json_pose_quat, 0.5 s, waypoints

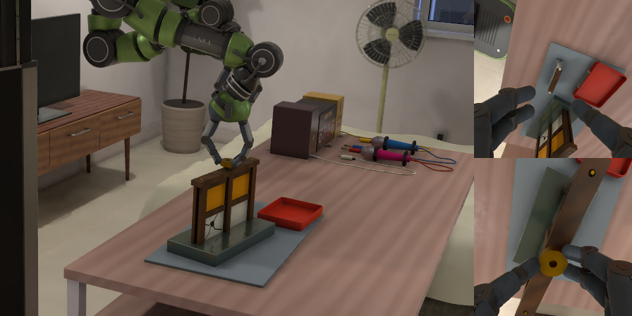R 641 -40 208, 1 2 -100, 91 42 2, 22, tips 0 -21 145, 12 18 146, -12 17 146. L 501 243 263, 8 -19 -98, 92 39 0, 39, tips 0 29 146, 12 -27 147, -12 -27 147. Base. Camera 1440 -1504 700, -45 85 -28, 87 48 6
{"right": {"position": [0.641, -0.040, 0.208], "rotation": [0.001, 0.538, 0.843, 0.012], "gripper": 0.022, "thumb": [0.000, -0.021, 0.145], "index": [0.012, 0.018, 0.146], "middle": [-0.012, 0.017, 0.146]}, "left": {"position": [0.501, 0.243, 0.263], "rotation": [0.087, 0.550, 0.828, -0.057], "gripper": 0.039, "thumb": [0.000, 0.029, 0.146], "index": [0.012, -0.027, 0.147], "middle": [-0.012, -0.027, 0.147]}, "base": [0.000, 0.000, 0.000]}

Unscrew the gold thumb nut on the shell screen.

{"right": {"position": [0.641, -0.040, 0.209], "rotation": [-0.001, -0.029, 1.000, 0.012], "gripper": 0.007, "thumb": [0.000, -0.008, 0.140], "index": [0.012, 0.007, 0.142], "middle": [-0.012, 0.008, 0.143]}, "left": {"gripper": 0.040, "thumb": [0.000, 0.030, 0.146], "index": [0.012, -0.028, 0.147], "middle": [-0.012, -0.028, 0.147]}}
